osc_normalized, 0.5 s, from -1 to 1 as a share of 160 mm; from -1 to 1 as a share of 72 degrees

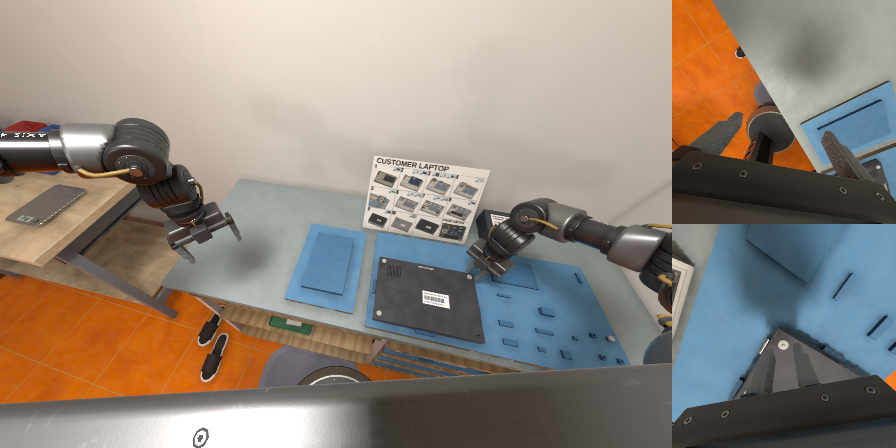R 441 -487 902, -1 0 -100, -87 -50 1, 26. L 455 296 1099, 0 0 -100, 54 -84 0, 110. Base. Camera 116 -4 1592, 63 -3 -78, -5 -100 0

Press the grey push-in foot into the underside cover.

[0.003, -0.006, -0.145, 0.000, -0.008, 0.000, 0.60, 0.000, 0.000, 0.000, 0.000, 0.000, 0.000, -1.00, 0.000, 0.000, 0.000]
